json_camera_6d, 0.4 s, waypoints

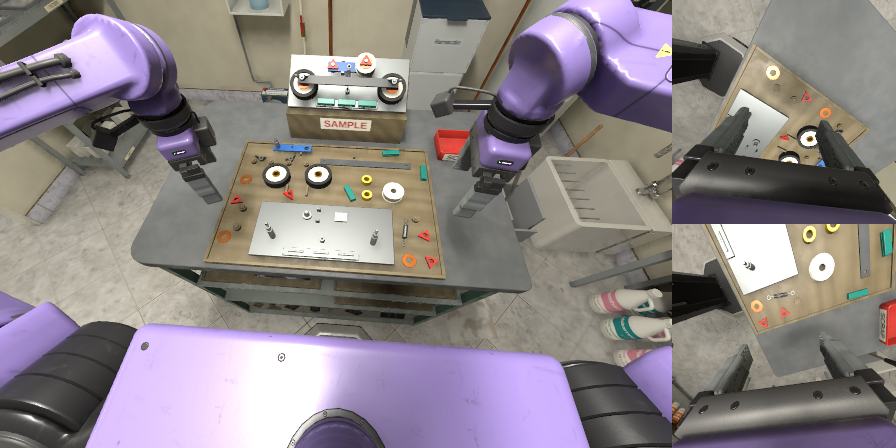R 222 -66 417, 0 48 88, 22 -85 47, 94. L -247 -93 469, -1 48 88, -33 -83 45, 94. Base. Head 4 61. Camera 545, 0 -48 -88
{"right": {"position": [0.222, -0.066, 0.417], "rotation": [-0.975, -0.196, 0.104, 0.222, -0.853, 0.472], "gripper": 0.094}, "left": {"position": [-0.247, -0.093, 0.469], "rotation": [-0.942, 0.290, -0.166, -0.334, -0.827, 0.452], "gripper": 0.094}, "base": [0.000, 0.000, 0.000], "head": [0.071, 1.066]}

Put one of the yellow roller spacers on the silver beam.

{"right": {"position": [0.242, -0.053, 0.433], "rotation": [-0.275, -0.841, 0.466, 0.961, -0.243, 0.129], "gripper": 0.094}, "left": {"position": [-0.236, -0.060, 0.482], "rotation": [-0.995, 0.091, -0.051, -0.104, -0.871, 0.480], "gripper": 0.094}, "base": [0.000, 0.000, 0.000], "head": [0.071, 1.065]}
